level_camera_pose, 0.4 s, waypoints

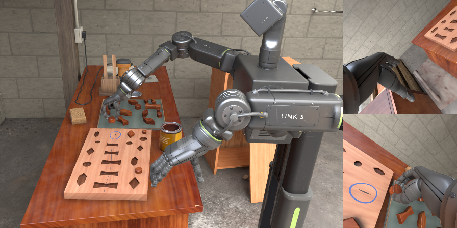R -226 642 1254, 0 100 1, -98 0 18, 23, tips 13 21 105, 20 56 106, 5 57 105, -8 34 48, -18 34 43. L 32 448 595, 0 100 0, 100 0 1, 81, tips 13 10 103, 18 -89 104, 3 -90 105, -11 -90 102, -24 -88 86. Base. Camera 720, 2 44 90, 100 -4 0
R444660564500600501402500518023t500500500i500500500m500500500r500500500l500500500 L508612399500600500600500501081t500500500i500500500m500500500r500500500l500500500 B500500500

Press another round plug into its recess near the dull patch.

R439661536500600500402500518009t501513497i499492498m501494498r500501499l500501499
